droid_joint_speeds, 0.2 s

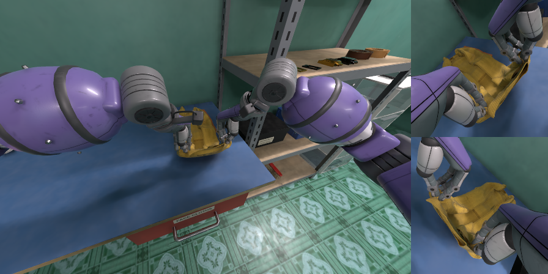R joints 91 53 -43 121 67 -88 31, 497 -168 889, -11 0 -99, 91 41 -11, 0, tips 15 46 121, 22 55 125, 4 54 124, -13 50 122. L joints 126 26 -86 113 65 -79 69, 493 -32 890, -11 0 -99, -93 35 10, 0, tips 16 -47 121, 22 -57 126, 2 -54 124, -13 -50 122. Torso joints 302. Base. Head -14 41. Camera 200 -21 1191, 73 -19 -66, -25 -97 0

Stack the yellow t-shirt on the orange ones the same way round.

[0.36, -0.25, -0.02, -0.43, 0.20, -0.30, -0.15, 1.00, 0.000, 0.000, 0.000, 0.000, 0.000, 0.000, 0.000, 0.000, 0.000, 0.000, 0.000, 0.000, 0.14, -0.04, 0.13, -0.40, 0.42, 0.02, -0.35, 1.00, 0.000, 0.000, 0.000, 0.000, 0.000, 0.000, 0.000, 0.000, 0.000, 0.000, 0.000, 0.000, 0.005, 0.000, 0.000, 0.00, 0.00, 0.00]
